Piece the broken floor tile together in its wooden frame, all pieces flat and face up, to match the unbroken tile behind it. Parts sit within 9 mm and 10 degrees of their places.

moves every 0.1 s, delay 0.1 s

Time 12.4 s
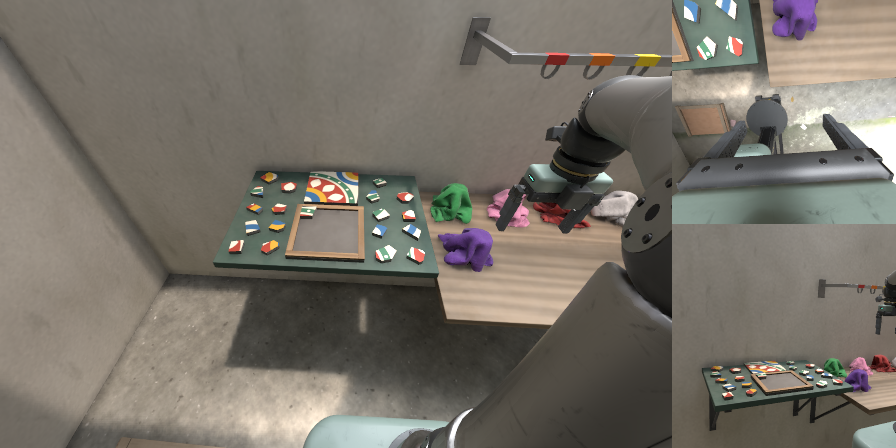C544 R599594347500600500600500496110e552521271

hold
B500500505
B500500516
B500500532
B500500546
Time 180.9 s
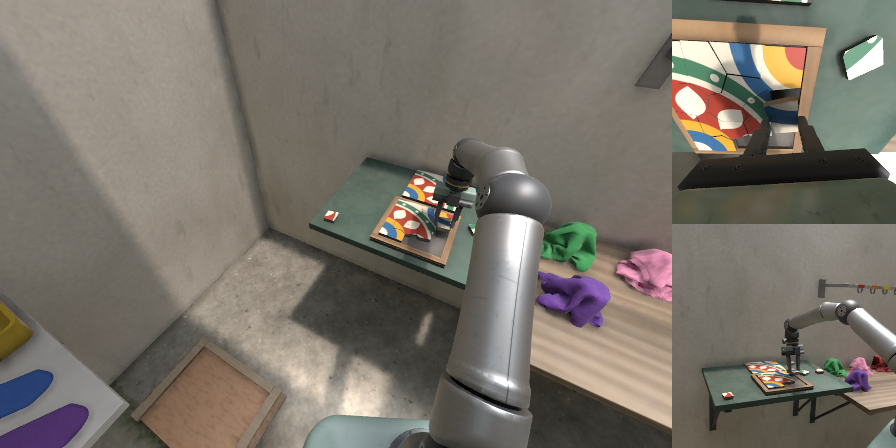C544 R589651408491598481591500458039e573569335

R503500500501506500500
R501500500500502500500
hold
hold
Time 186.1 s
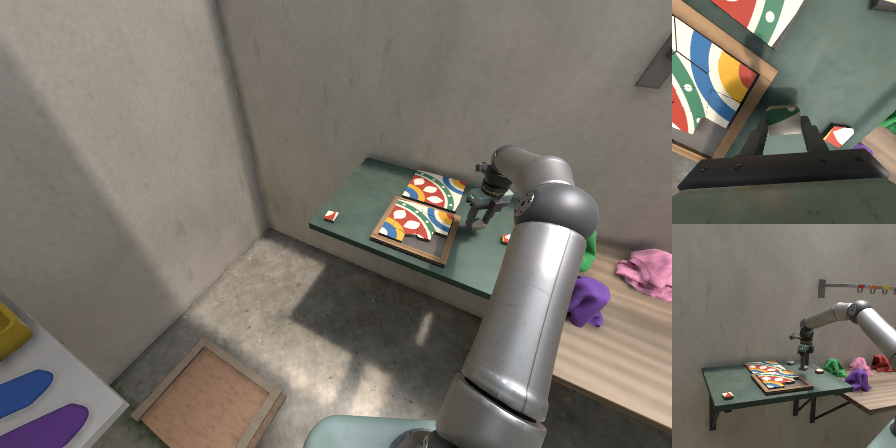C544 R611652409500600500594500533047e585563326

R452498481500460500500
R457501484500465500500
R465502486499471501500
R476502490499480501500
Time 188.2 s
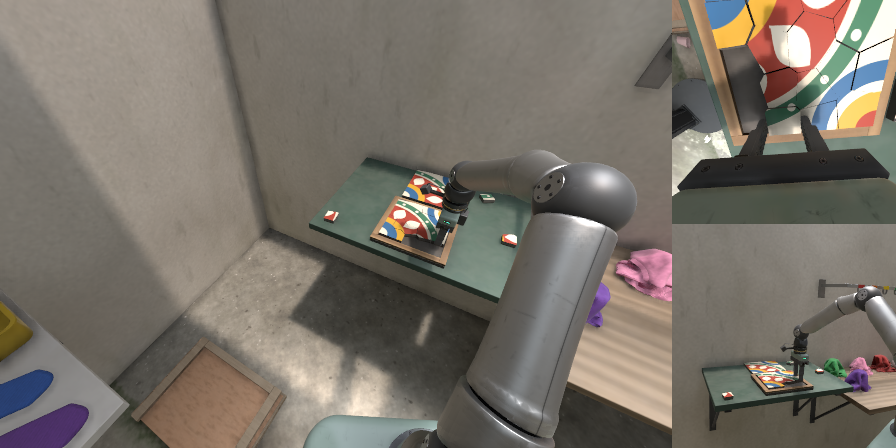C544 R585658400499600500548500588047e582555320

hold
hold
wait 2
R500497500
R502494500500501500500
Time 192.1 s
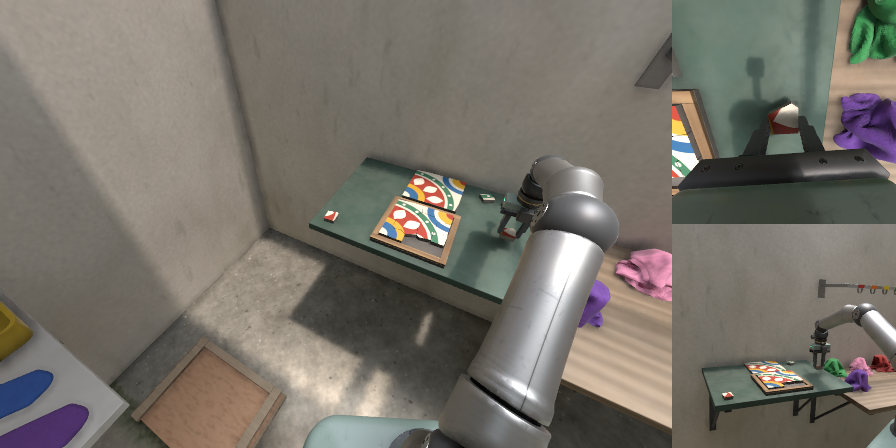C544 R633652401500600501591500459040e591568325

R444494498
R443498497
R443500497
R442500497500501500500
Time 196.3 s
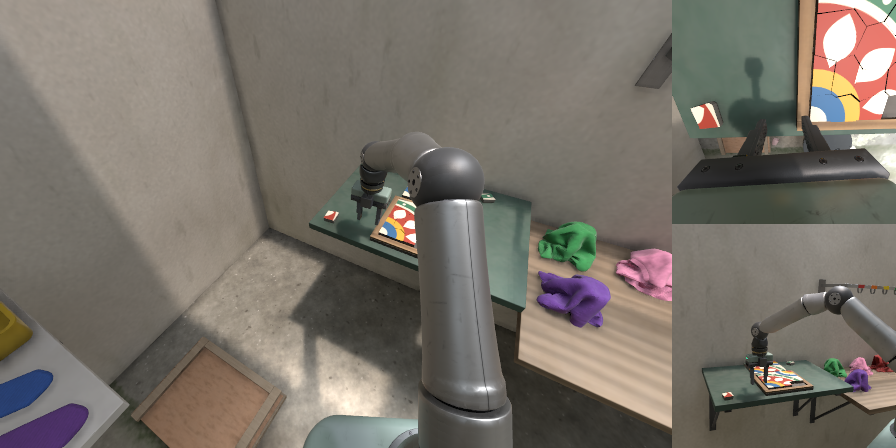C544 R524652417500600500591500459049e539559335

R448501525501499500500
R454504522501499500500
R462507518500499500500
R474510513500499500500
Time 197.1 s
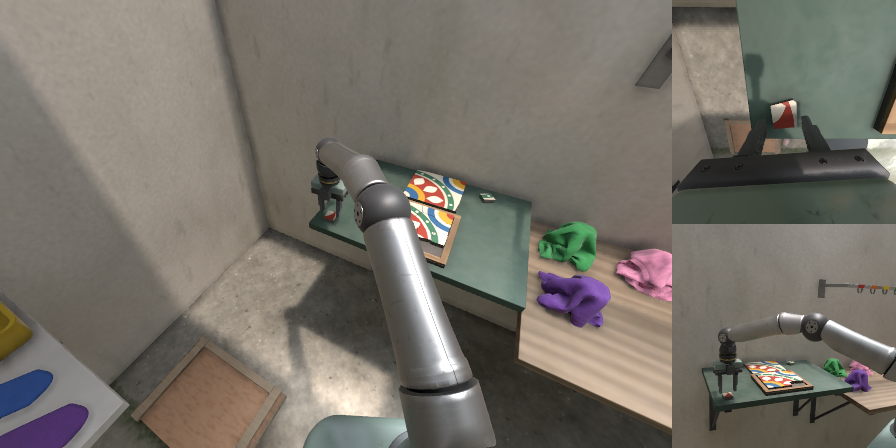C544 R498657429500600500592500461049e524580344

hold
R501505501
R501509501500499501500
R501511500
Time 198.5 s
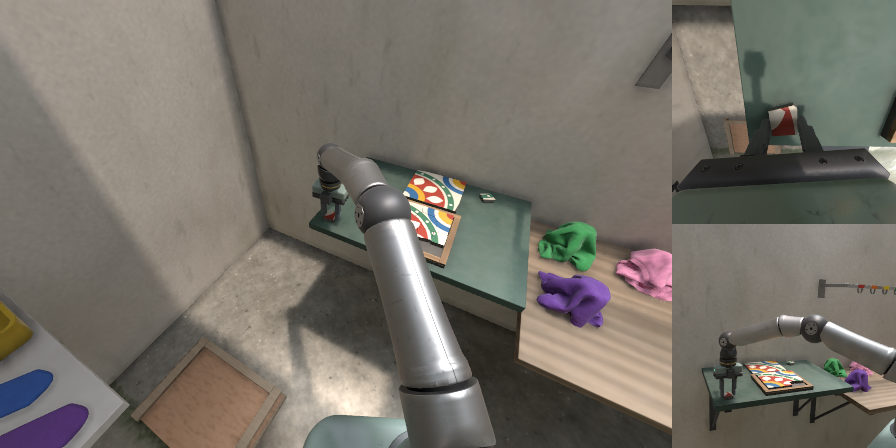C544 R499660429500600500592500462038e525580344

R518478491500501500500
R532481485
R544488478500501500500
R550493475500502500500
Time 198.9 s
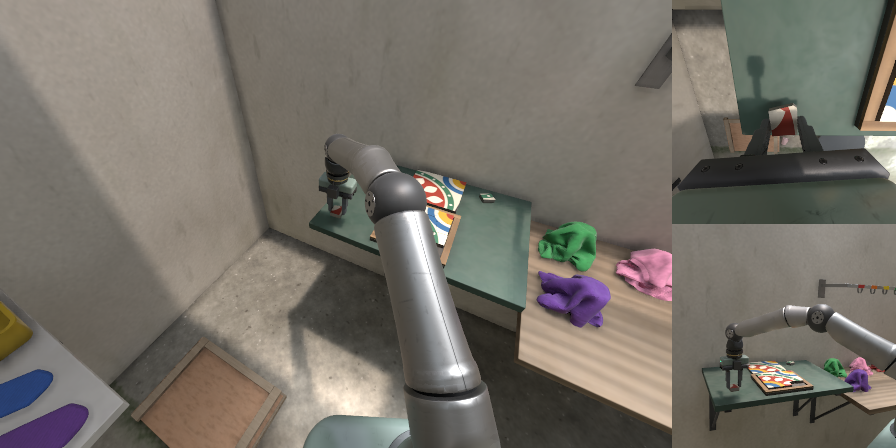C544 R510652424499600500592501461038e533565338

R550498475499502500500
R551500475499502499500e529475482
R551500474500502499500
R551499474500502500500
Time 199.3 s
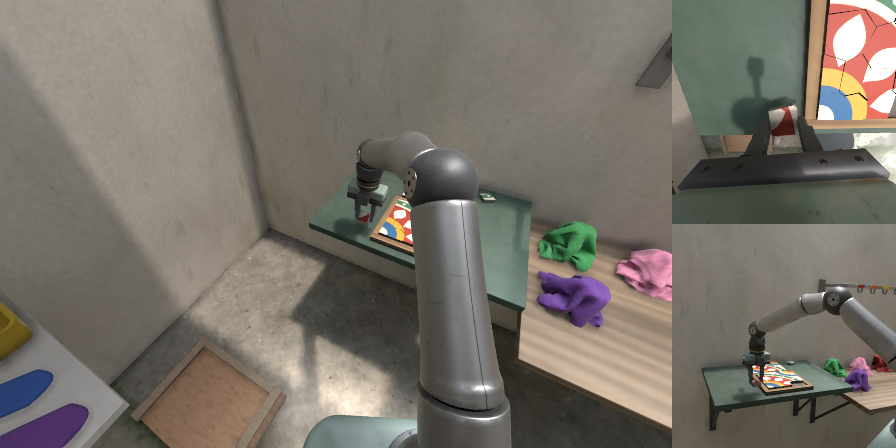C544 R532651413500600500591500458038e546553330

R550500475
R551500475499502500500
R550500476
R544501479500502500500
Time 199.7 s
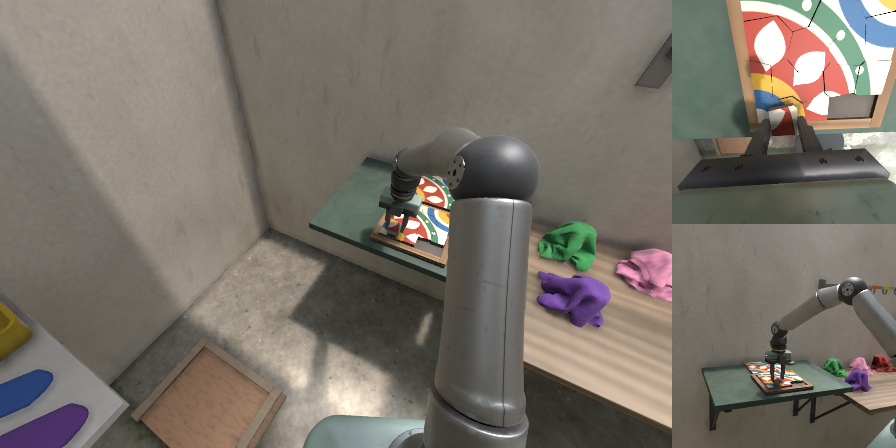C544 R555651401500600500590500455038e556546322

R536502482
R525502487500501500500
R516502492
R507501496
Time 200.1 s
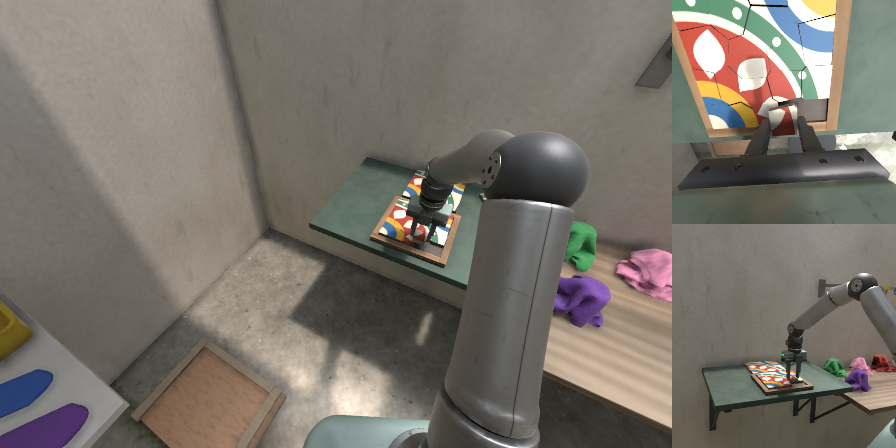C544 R568651395499600500589501454038e560544319

R502500499
hold
hold
R500503500500501499500
R501507500
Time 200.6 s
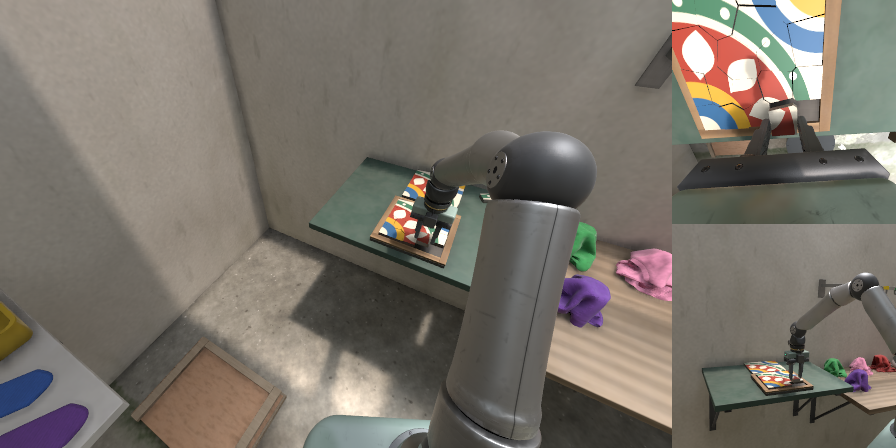C544 R570652394500600500589500454038e561544318

R501508500
R500508500
R500506501
R500505502
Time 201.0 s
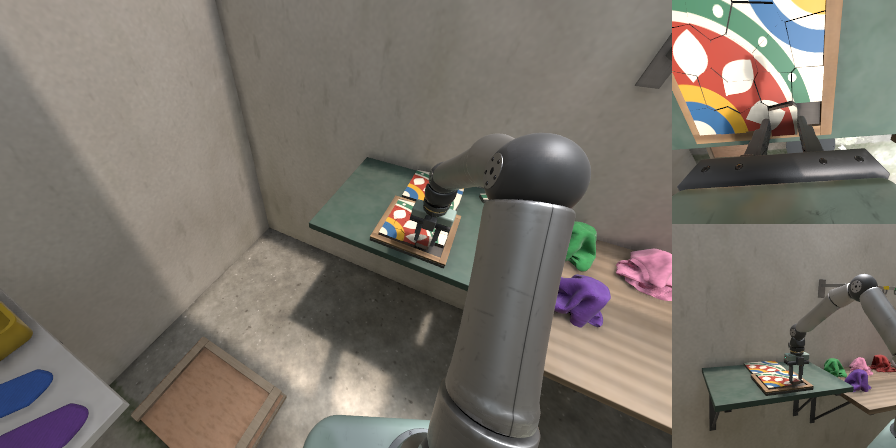C544 R571656394500600500588500453038e561545320

R500504502
R500504501
R500503500
R500502500500500500510
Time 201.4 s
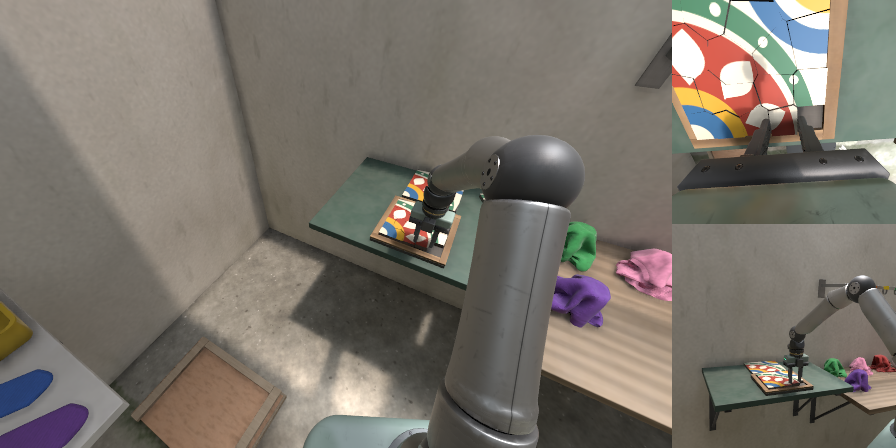C544 R571657394500600500588500453038e561546321

R500501500500500500506
R500500500
hold
hold
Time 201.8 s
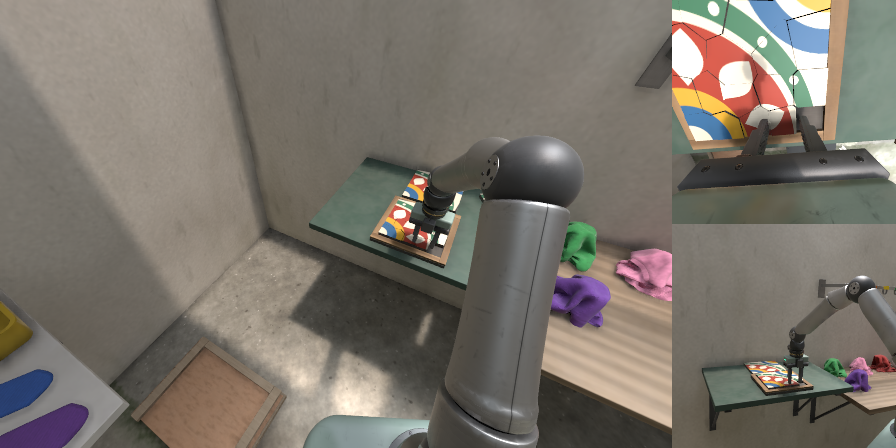C544 R571658394500600500588500453044e561546321

hold
R500497500
R501494501500499500524
R506490505501493499500
R514488511503485497500
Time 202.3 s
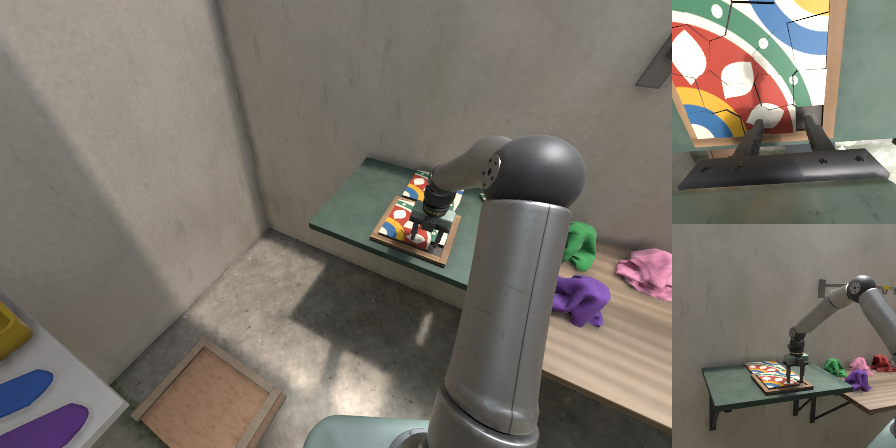C544 R572655395501600501590500457068e562546320

R524489520505475494500
R533491528506465492500
R537494532506460490500
R539494532505459488500
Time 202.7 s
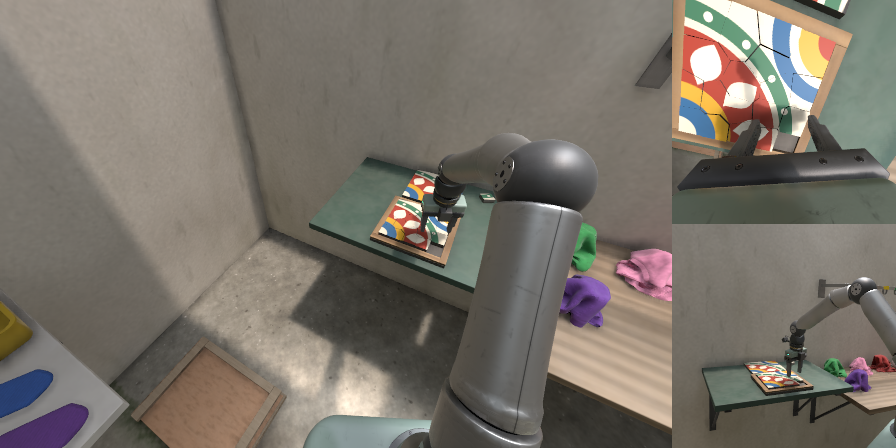C544 R585651407509599512599490505068e568549321

R538495532504459486500
R538495532504460485500
R538495532502461484500
R538496531501461482500
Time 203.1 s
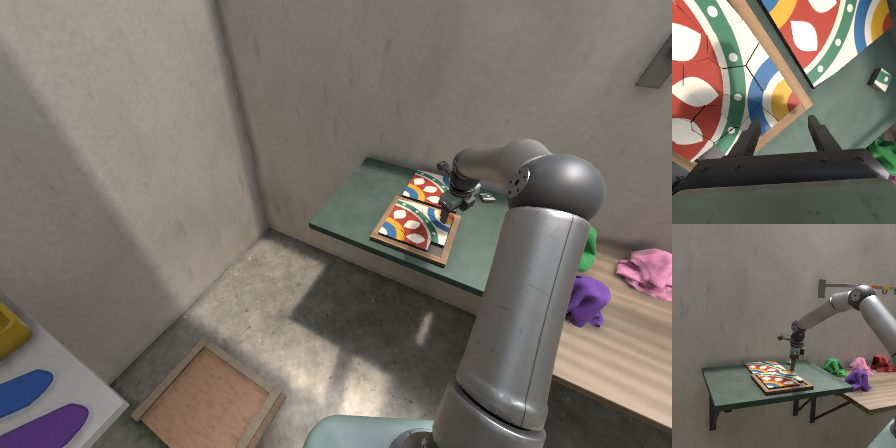C544 R602649421520595525574469560068e576556325

R537496531500461480500
R537495531499462479500
R536497531498463478500
R536499530498464477500
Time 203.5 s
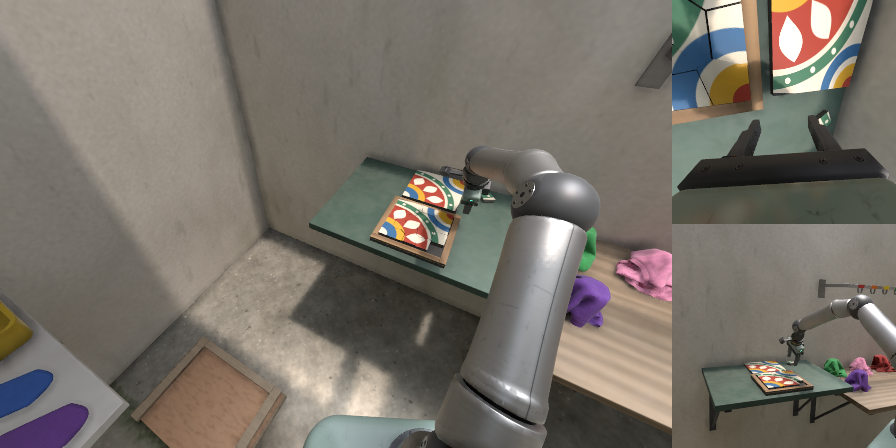C544 R619647435530588538517456588068e583566329

R536500530496465475500
R535501530495466474500
R535504529494467473500
R534507528494468472500
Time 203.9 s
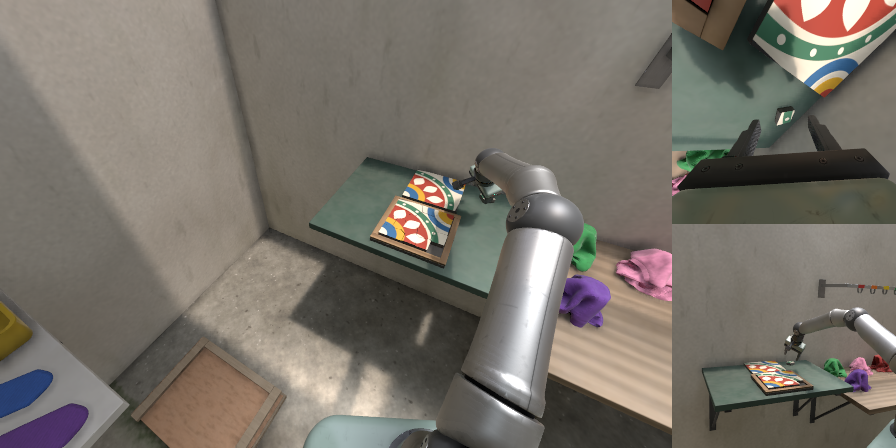C544 R635647448539578550454469583068e588580334

R529511525494473474500
R524513520495478478500
R516514515496484484500
R510514509498491490500
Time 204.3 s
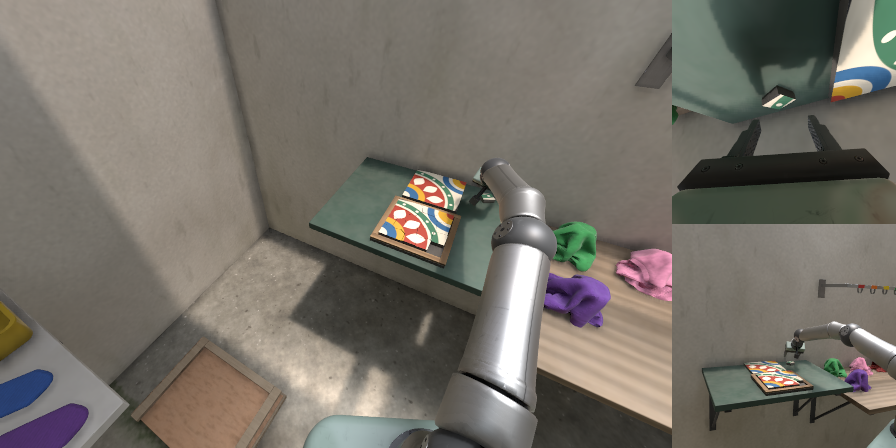C544 R646653456544569558423496563068e590597338

R504508505499496495500
hold
hold
hold
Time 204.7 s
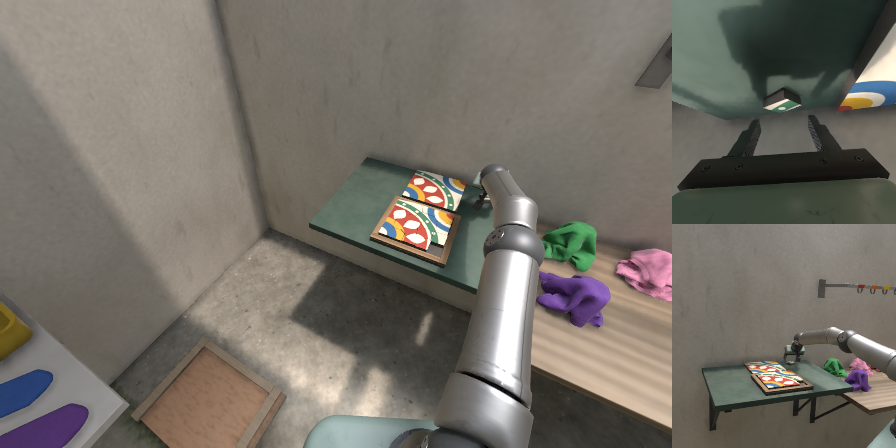C544 R647655458545567559420500561068e589601339

R500505500501500500500
R500510499
R501514499
R500514500
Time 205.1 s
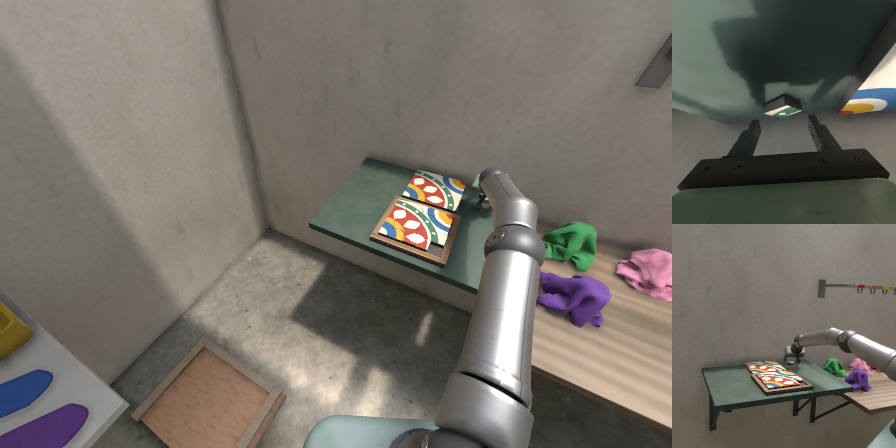C544 R647658457545567559420500560068e590601339

R500510500
R500503500
R500501500
hold
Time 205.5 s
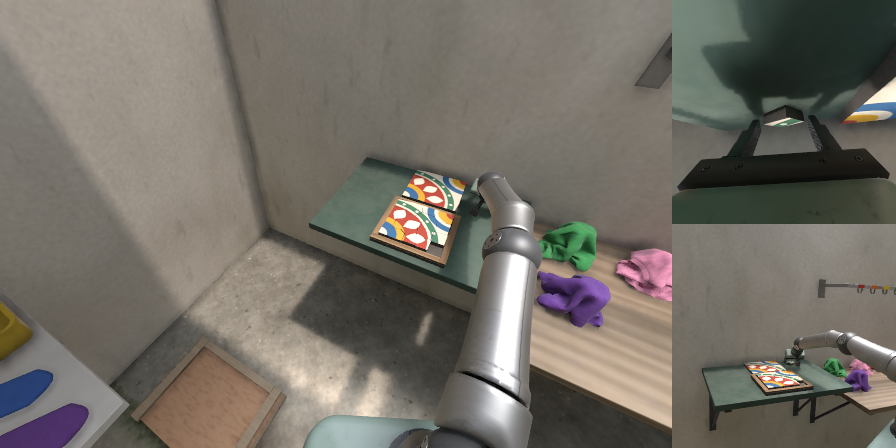C544 R647661457545567559420500561068e590603339

R500500500500500500481
hold
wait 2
R500499500
R500494500
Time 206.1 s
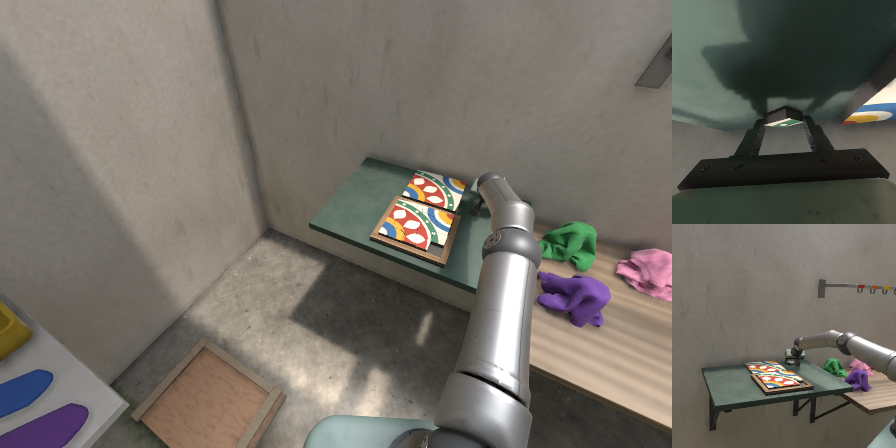C544 R647661457545567559420500560056e590603339

R500488500
R500485500
R500486500
R500491500
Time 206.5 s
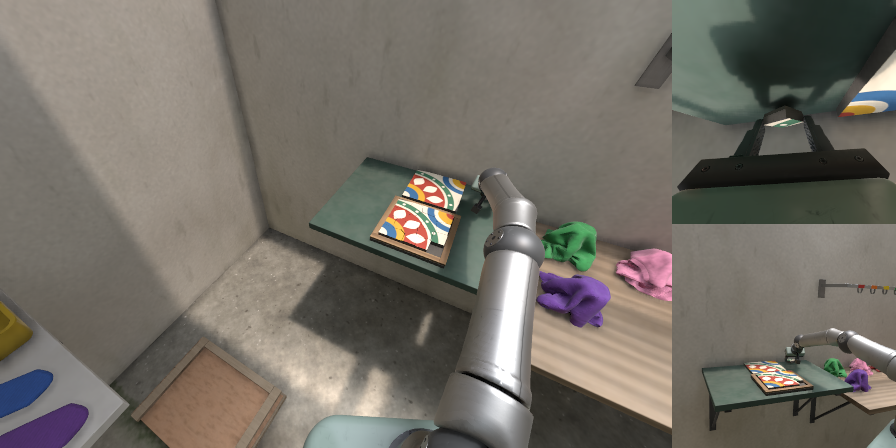C544 R647656457545567559420500560056e590600339

hold
hold
R496495494500503500500
R491491487500505500500
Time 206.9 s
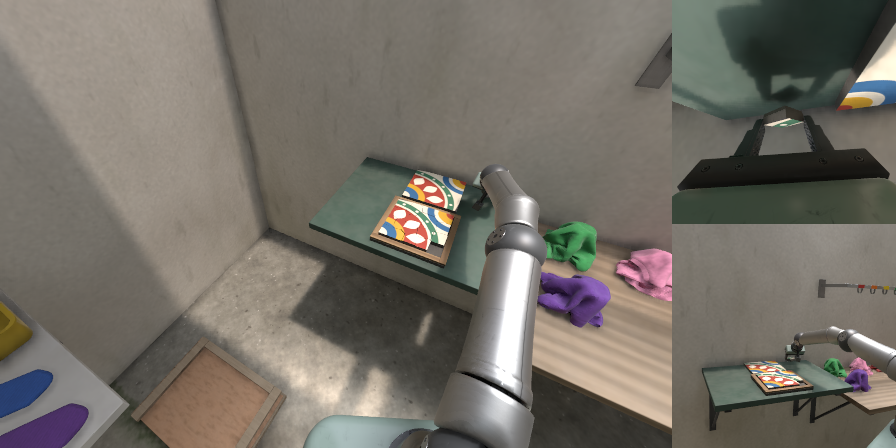C544 R647655457545567559421500561056e589597338

R485490476500509500500e492452490
R480495465500512500500
R477497460499514500500
R477499458499515500500
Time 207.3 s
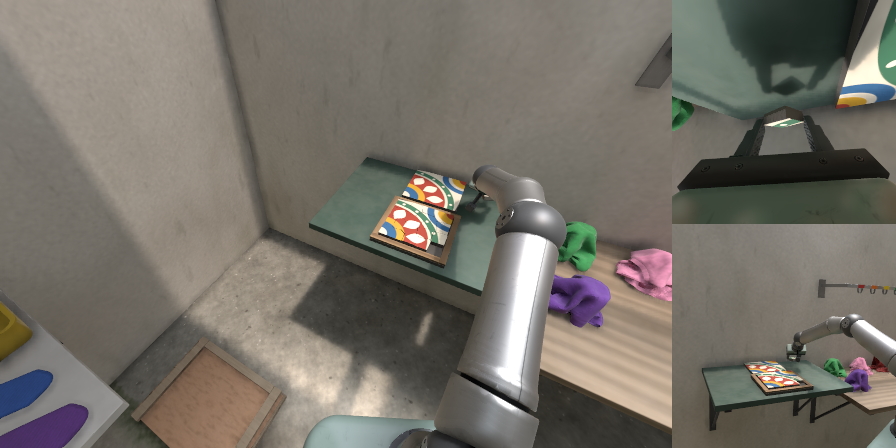C544 R641652447552566554429499570056e585580335

R476501457499515500500
R474501458500514500500
R476504463500513500500
R480508469499511500500
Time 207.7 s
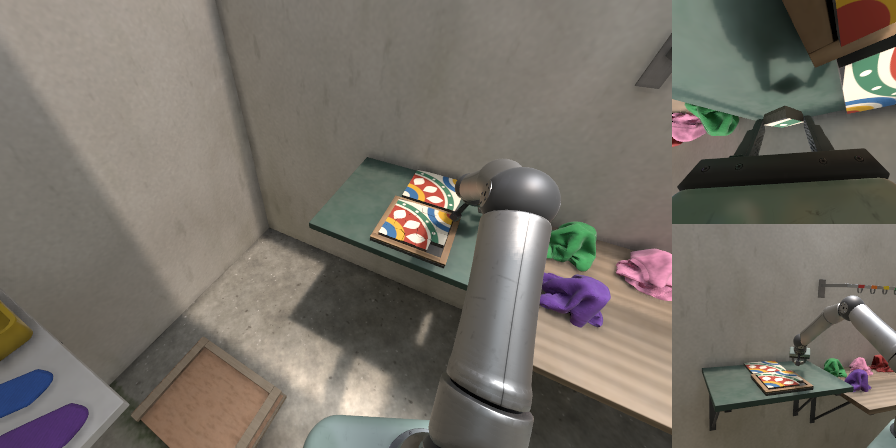C544 R629652427563566540447499585056e567561332

R485510478499508500500
R490512486499505500500
R495513494
R499514498
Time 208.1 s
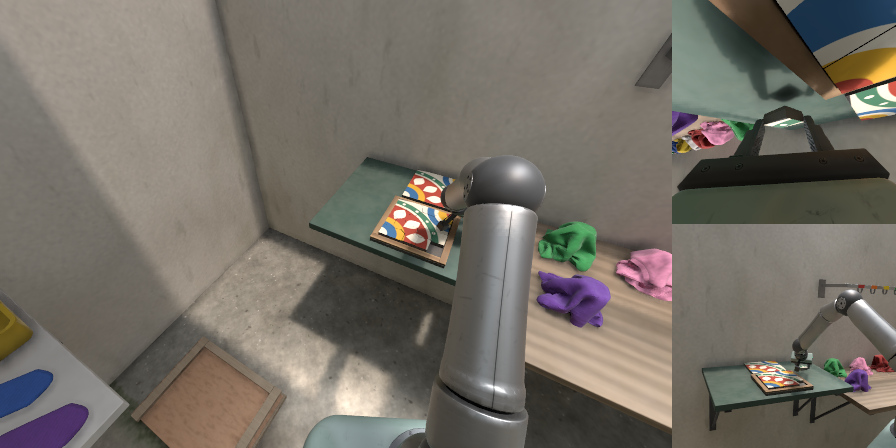C544 R623656418567567532457500590056e563560332

R500513500
R499509500
R499505500
R500502500500500500511
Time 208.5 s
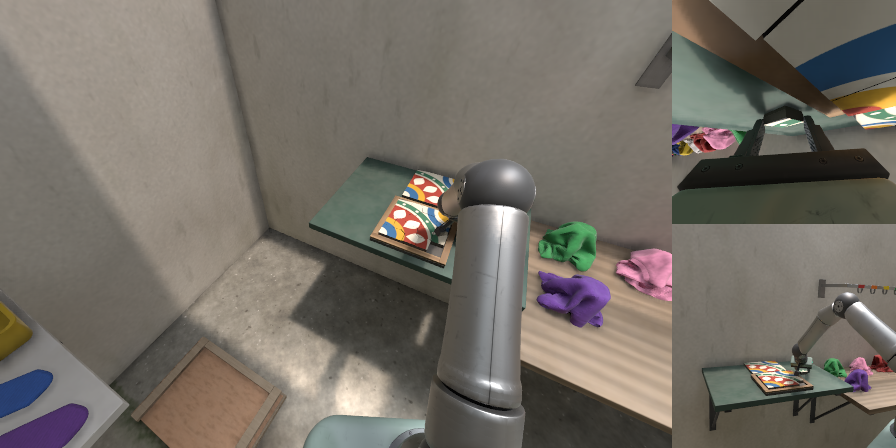C544 R623661418567567532457500590056e562562334

hold
hold
hold
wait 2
R500495500
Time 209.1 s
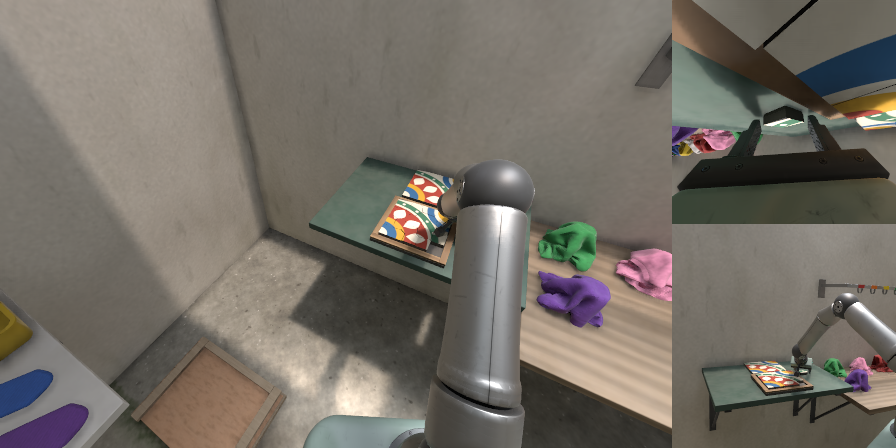C544 R623661418567567532457500590067e562562334

R500489500
R500484500
R500483500501501501486
R500487500504505505500
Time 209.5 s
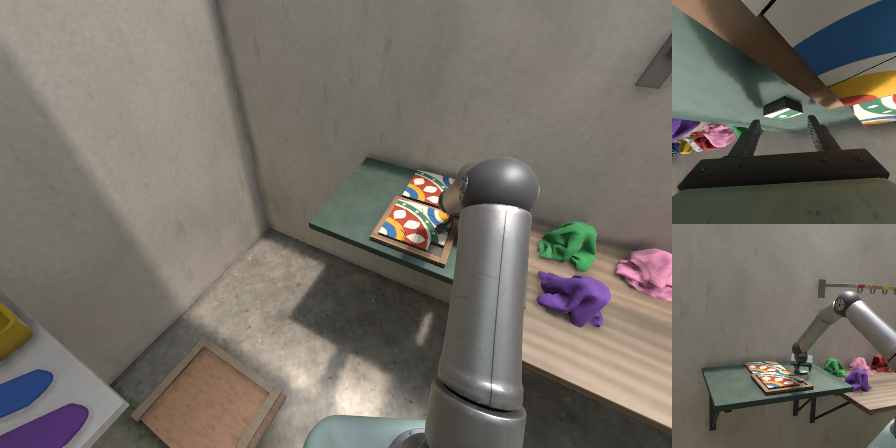C544 R623656418567567532457500590062e563559332

R502490501507510509500
R503490502512519516500
R503488502517527522500
R503490501519532524500
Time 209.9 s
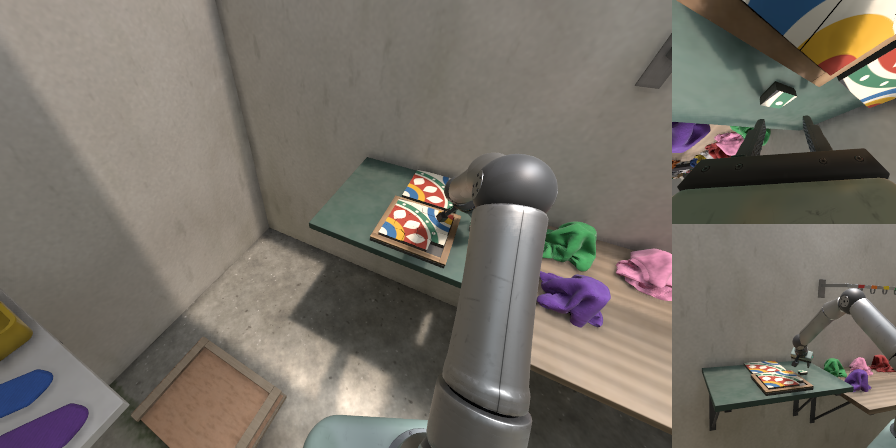C544 R624651418560574528480480596053e569557328

R502494501517534524500
R501498501515536524500
R500500501513537523500
R499502500511538521500e516514502
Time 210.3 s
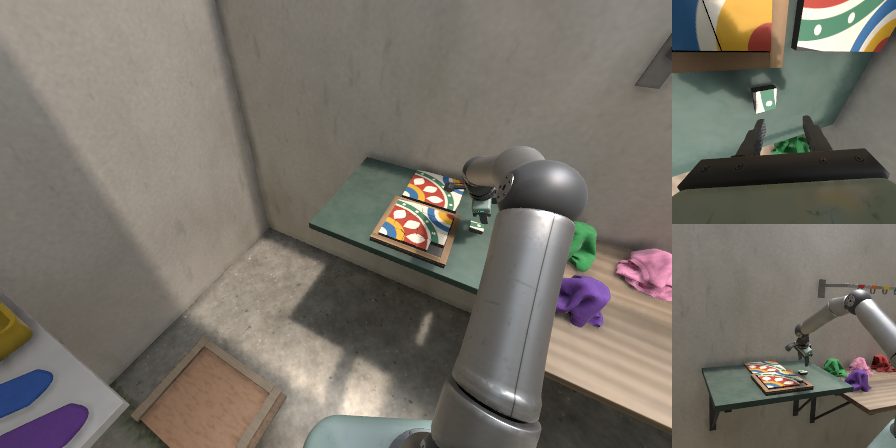C544 R625649418546586522534461585053e575559327

R498504500509539520500
R499506499507540520500
R497507500505540519500
R498508499503541517500
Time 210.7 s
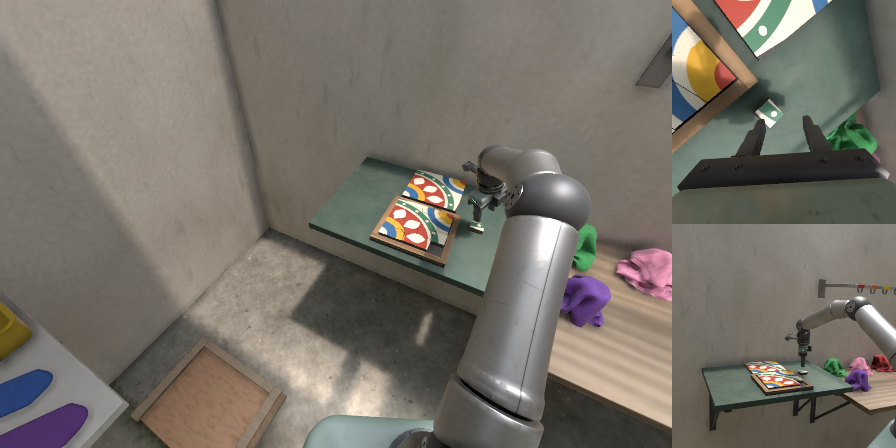C544 R624650418524596511590473535053e582568330

R497509499501541516500
R497511499499537514500
R497511499498531511500
R498509499498522507500
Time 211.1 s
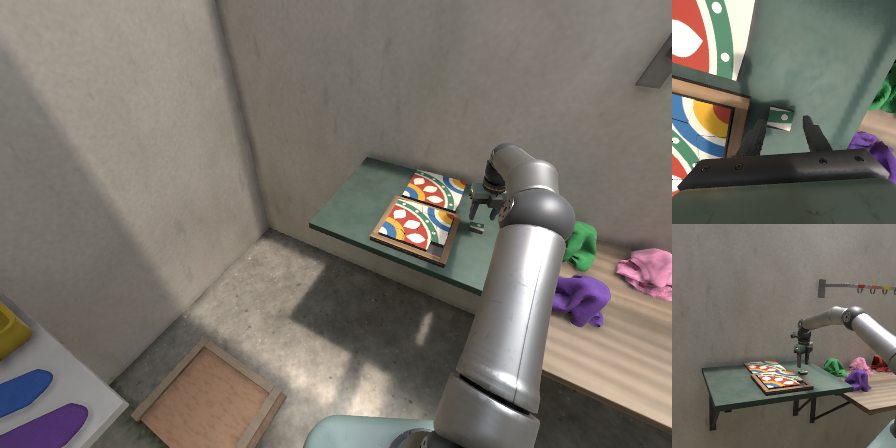C544 R623655418506600503597495477053e585579335

R499506500498513504500
R500504500499506502500
hold
hold
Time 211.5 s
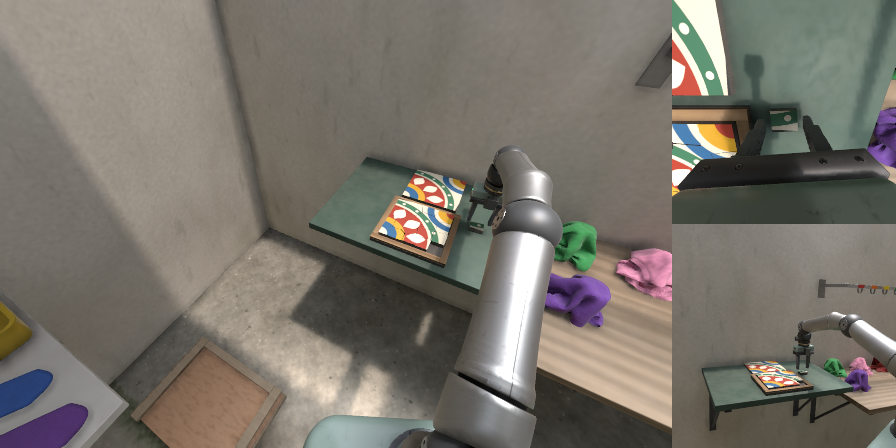C544 R622657418500600500592500460053e586583336

hold
R500504500500500500500
R500509501500501500500
R500510501
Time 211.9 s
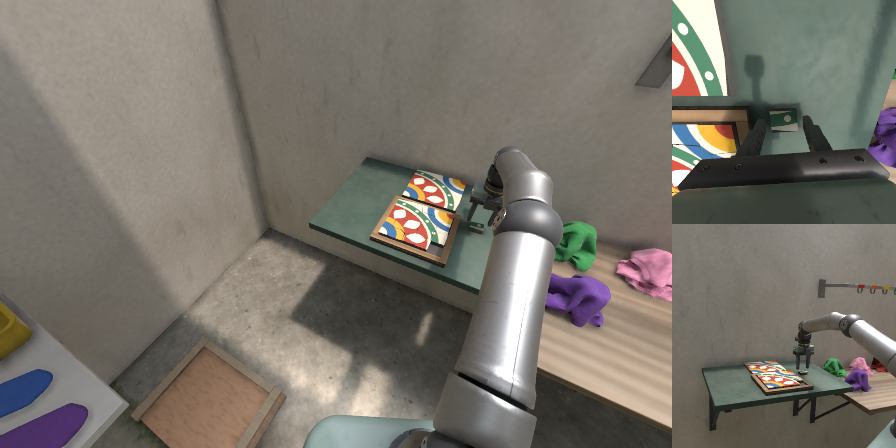C544 R622658418500600500592500460053e586584337

R499509500
R500506499
R500503500500500500484
hold
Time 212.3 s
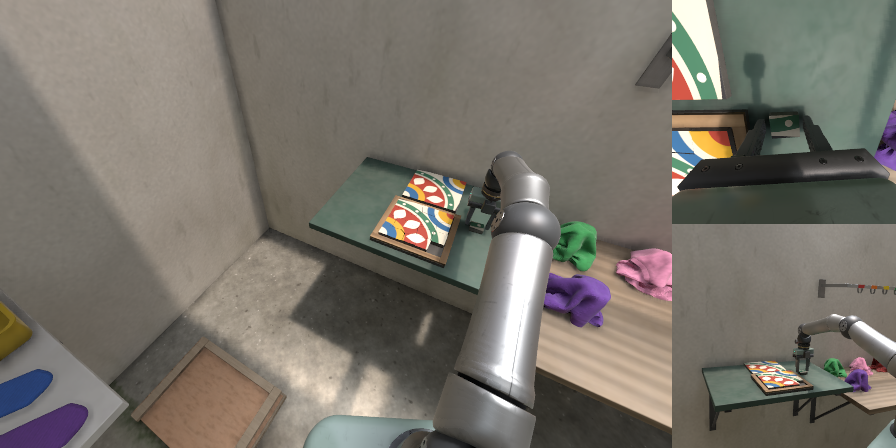C544 R622661418500600500591500459053e586585337

hold
hold
R500499500500500500495
R500494500
R499487499500499500500
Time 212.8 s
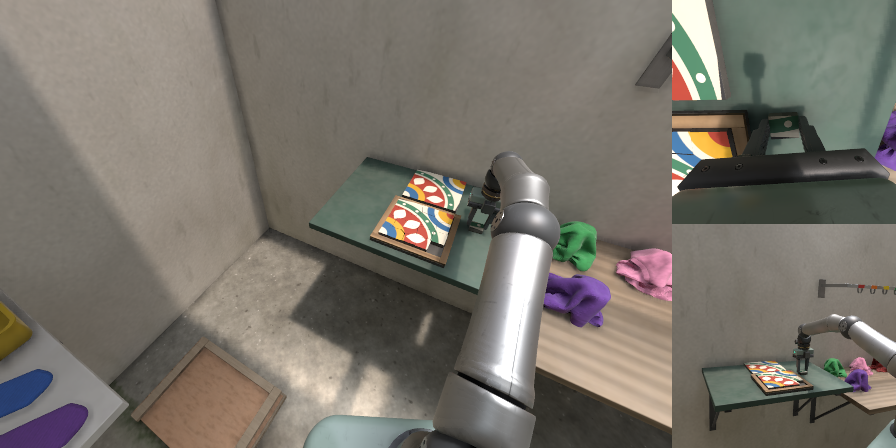C544 R622660418500600500591500459041e586584337

R493479495500493500500
R484476490500484500500
R471480482500472500500
R460489475500461500500
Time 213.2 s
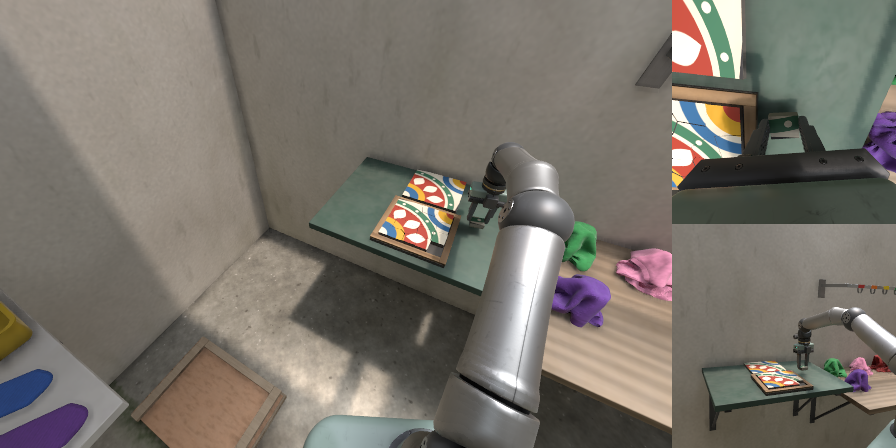C544 R615652413500600500599500483041e583570331

R455495471500456500500e493455473
R454499471499455500500e495464474
R454500471499455500500
R454500471499455500500
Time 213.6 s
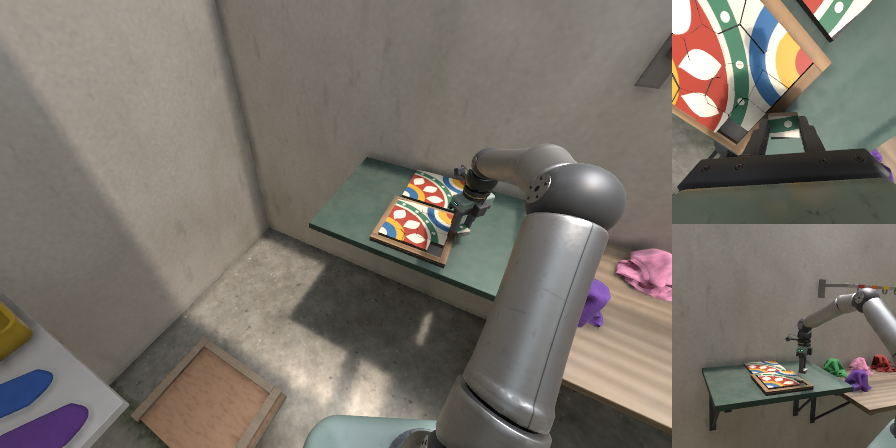C544 R594651401500600501586499550041e580553320

R460501474499460500500
R467502479499467500500
R477502485500477501500
R485502491500486501500
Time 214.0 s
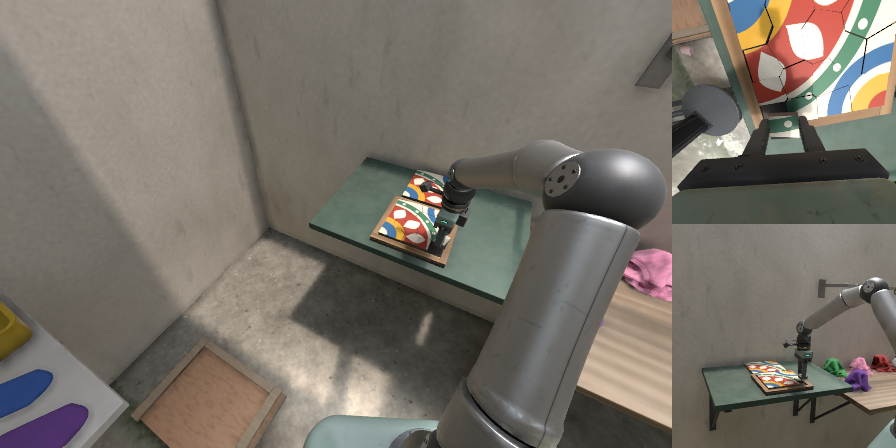C544 R581651392501600500553499585041e578547314

R494502496500494500500
R498501499500498500500
hold
hold
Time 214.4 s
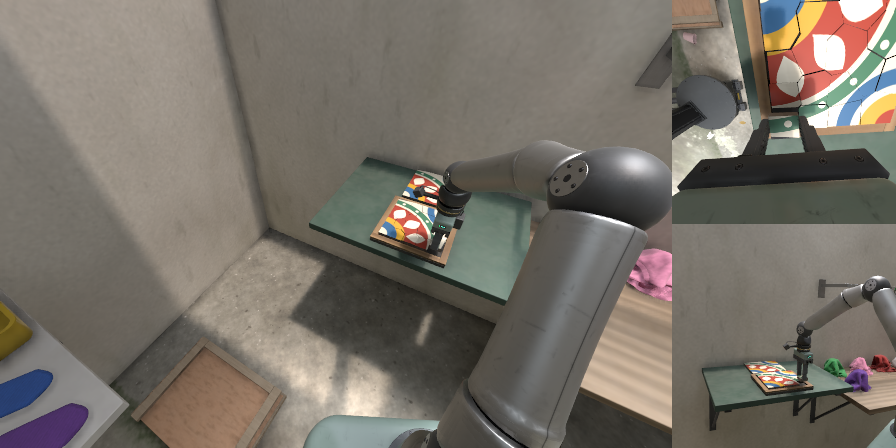C544 R578652390500600501545500589041e578545313

R501504500
R501508500
R500509500499500500500
R500507500
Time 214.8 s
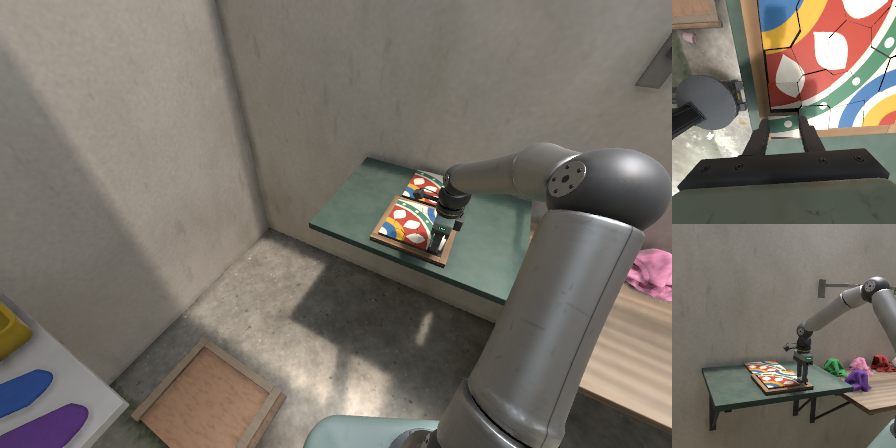C544 R578654390500600500545500589041e578546313

R501505501
R501504502
R500505502
R500505501
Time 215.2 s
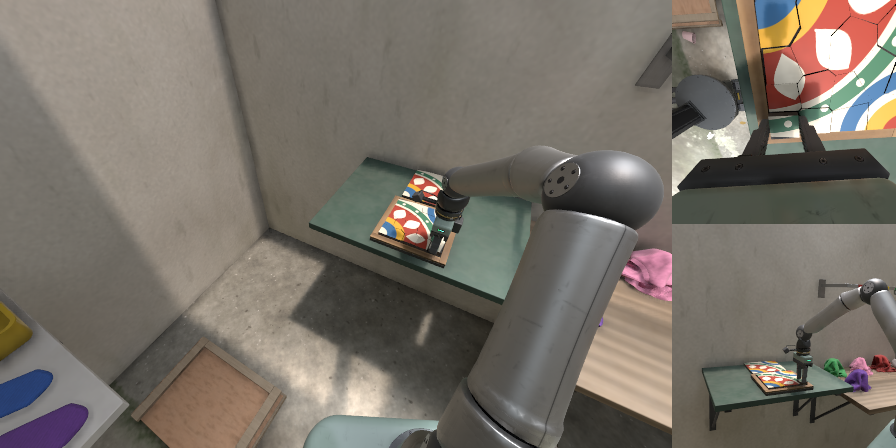C544 R578656390500600500545500589041e578547315

R500503501
R500501500500500500510
R500501500500500500506
hold
